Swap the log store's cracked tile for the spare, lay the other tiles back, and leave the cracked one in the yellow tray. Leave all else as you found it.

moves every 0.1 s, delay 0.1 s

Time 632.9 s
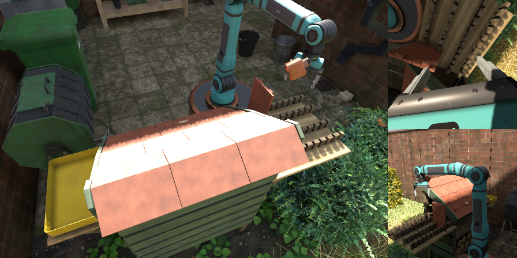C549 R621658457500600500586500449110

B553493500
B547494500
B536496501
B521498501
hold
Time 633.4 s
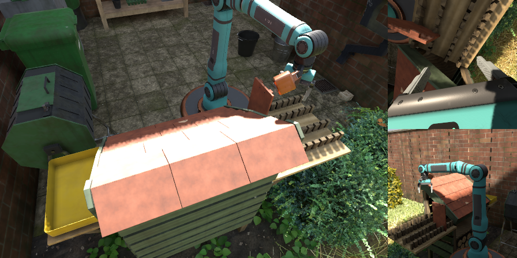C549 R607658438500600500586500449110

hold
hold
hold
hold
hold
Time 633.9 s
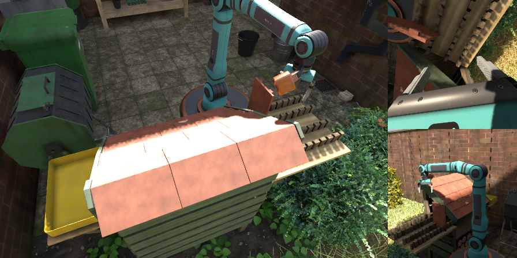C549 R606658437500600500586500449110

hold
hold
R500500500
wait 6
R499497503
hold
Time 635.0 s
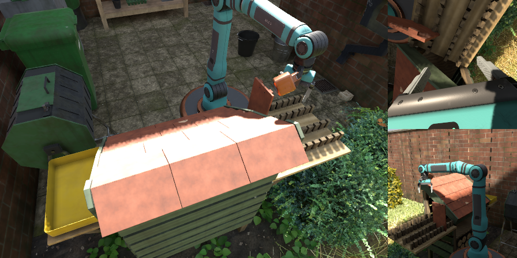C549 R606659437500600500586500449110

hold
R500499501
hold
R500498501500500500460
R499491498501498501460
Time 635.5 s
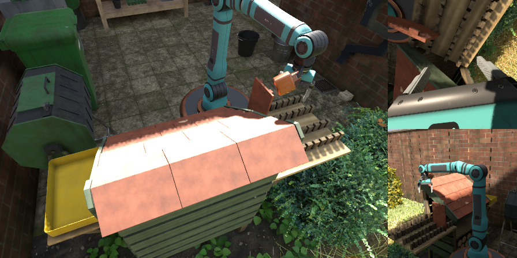C549 R606658437500600500586500449107

R499483492502496504463
R498479480504490508500
R498480468505485512500
R497484459507482515500
R496486456508481516500
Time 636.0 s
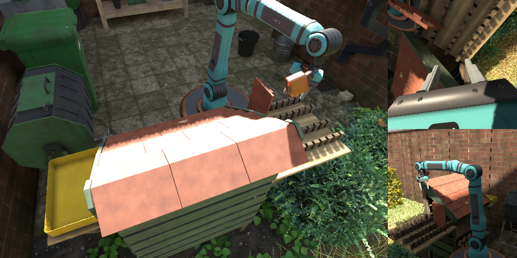C549 R606651428488599505592513463059

R496487455508481516500
R496486454508481516500
R496486453508481516500
R495485452508480516500
R494484453507480516500
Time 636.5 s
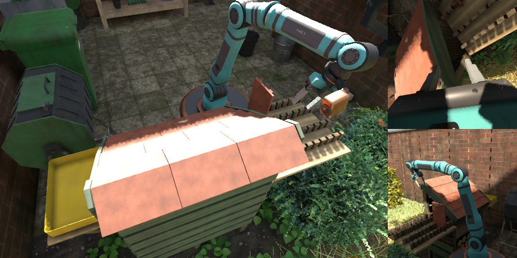C549 R604645406461592509592540496059

R493482454505479516500
R492482455505479516500
R491484455505479516500
R491490455506480516500
R491497454508481516500
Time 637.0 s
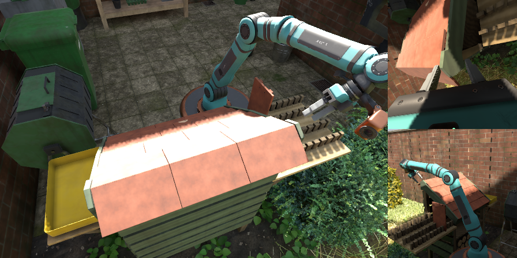C549 R601638383437578500575560529059

R491506454511483517500
R491515454513486518500
R491520462512490516500
R491520471510493512500
R490515484506496508500
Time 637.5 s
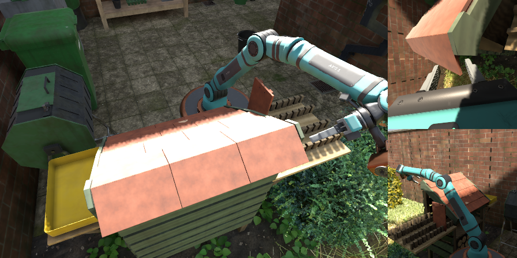C549 R598644362420560496548568556059

R490510492503498504500
R493505498501499502500
R497501500
hold
hold
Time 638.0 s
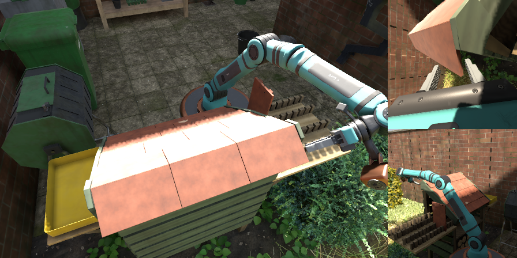C549 R595648358417555496542568560059

hold
R490505502501501500500
R480511502501502501500
R473516502
R475515502
R481510502
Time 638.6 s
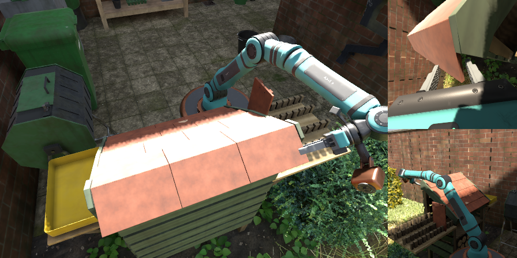C549 R589652358416554498542568560059

R489505502
R496502501
hold
R499498501
R499498502500500500492
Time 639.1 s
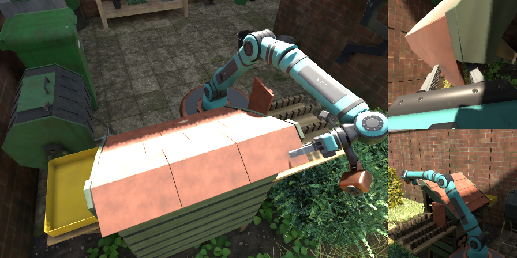C549 R584655358416554498542568560059

hold
hold
hold
R500498501500500500460
R500498501500500500460
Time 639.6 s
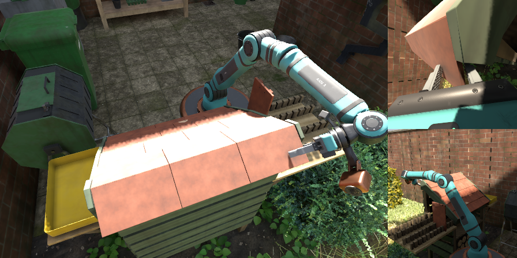C549 R583655358416554498542568560051

R500500502501500499490
R500500503501501497490
R500500503501502497490
R500499503502502497490
R501497503502502496500
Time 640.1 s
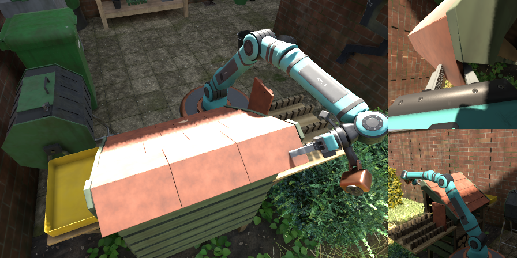C549 R583655358415552496539570560042

R502493503503501494500
R505488504503500493500
R508485505502498494500
R511485507500497497490
R514487508498495502490
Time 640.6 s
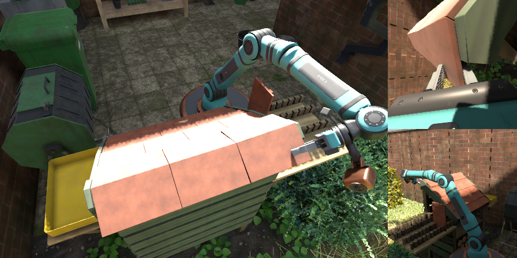C549 R585652358416554494540568562039

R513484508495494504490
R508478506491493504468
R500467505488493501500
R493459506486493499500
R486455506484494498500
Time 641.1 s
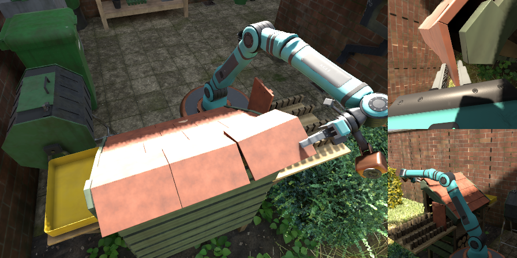C549 R589643360414547477527577558022

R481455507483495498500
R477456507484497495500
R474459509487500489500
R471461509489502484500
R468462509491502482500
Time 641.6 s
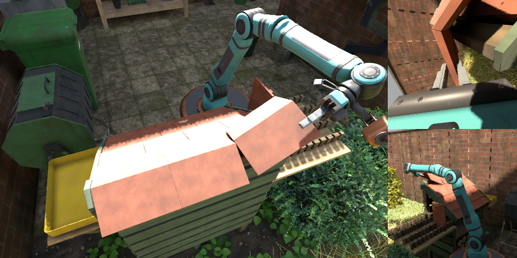C549 R581624362420544459527588540025

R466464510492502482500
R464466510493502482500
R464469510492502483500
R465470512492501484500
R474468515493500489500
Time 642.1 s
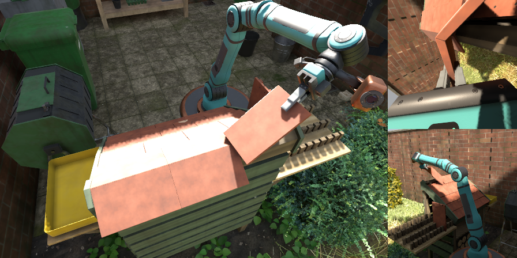C549 R566610366436562455555578529011

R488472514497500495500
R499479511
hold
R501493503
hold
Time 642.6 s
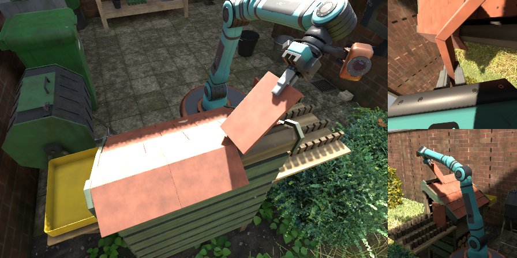C549 R560601370444567452565572524011

hold
R504491511501498502500
R510487521502495501500
R519483535504488499500
R527484541507482497500
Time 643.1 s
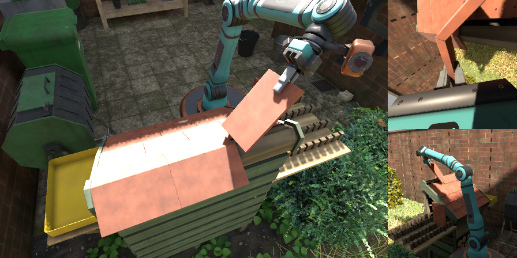C549 R561600373446568450565571527011

R533486542507478495500
R536488540508478495500
R538488539507478494500
R539487540507478494500
R541487540507478494500
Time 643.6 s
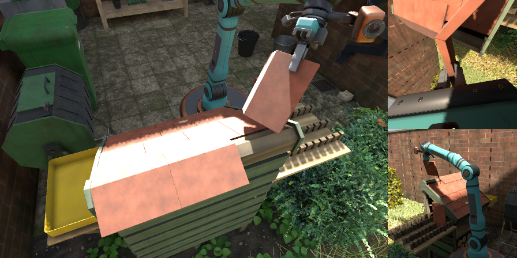C549 R577595391473579445559559555011

R543488539507478494500
R544493534508478495500
R544498530508478495500
R543505526508477496500
R542511521508477496500
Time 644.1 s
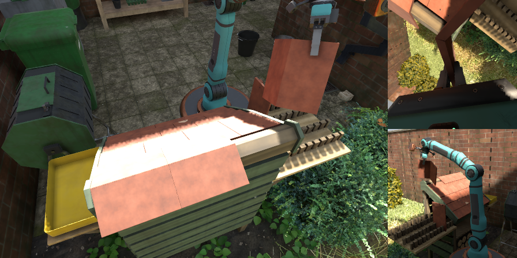C549 R598593408504587451541543580011

R540520515508477497500
R539529509508477498500
R537537504508477499500
R536542501508477499500
R534548497508477499500
